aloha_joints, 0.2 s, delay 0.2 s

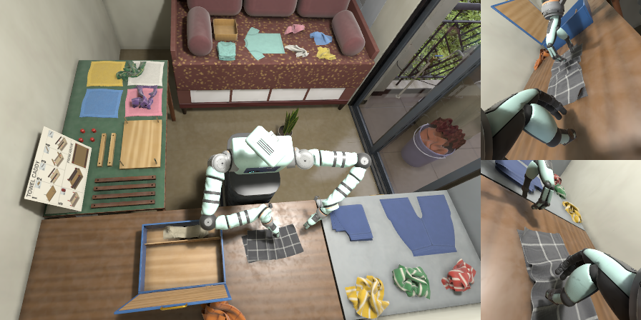R joints 79 34 -71 119 65 -89 88, 429 56 56, 1 1 -100, 75 66 1, 28, tips 13 19 105, 18 60 105, 3 60 105. L joints 69 104 -81 134 89 -26 5, 401 276 56, 1 -1 -100, -64 76 -2, 28, tips 13 -19 105, 18 -60 105, 3 -60 105. Torso joints 162. Base. Camera 720 -303 1580, -44 13 -89, 10 99 9
[1.197, 1.814, -1.415, 2.334, 1.558, -0.450, 0.089, 0.35, 0.013, -0.019, 0.105, 0.018, -0.060, 0.105, 0.003, -0.060, 0.105, 1.378, 0.588, -1.243, 2.083, 1.138, -1.553, 1.531, 0.35, 0.013, 0.019, 0.105, 0.018, 0.060, 0.105, 0.003, 0.060, 0.105, 0.162, 0.000, 0.000, 0.000]

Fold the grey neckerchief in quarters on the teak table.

[1.189, 1.748, -1.379, 2.384, 1.326, -0.517, 0.404, 0.35, 0.013, -0.019, 0.104, 0.018, -0.059, 0.105, 0.003, -0.060, 0.105, 1.443, 0.443, -1.228, 1.855, 1.144, -1.596, 1.606, 0.35, 0.013, 0.020, 0.105, 0.018, 0.060, 0.105, 0.003, 0.059, 0.105, 0.162, 0.000, 0.000, 0.000]
